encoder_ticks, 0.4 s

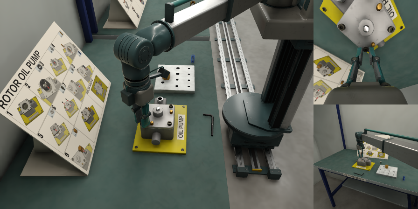R joints -55 93 265 265 1 -93 5, 617 809 946, -2 1 -100, -77 64 2, 17. Torso joints 627. Base. Camera 504 1326 1477, 10 -74 -67, -99 -10 -3
1425,3109,265,265,2059,985,2102,17,627,0,0,2048

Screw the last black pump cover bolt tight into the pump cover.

1424,3109,265,265,2058,984,2046,0,627,0,0,2048
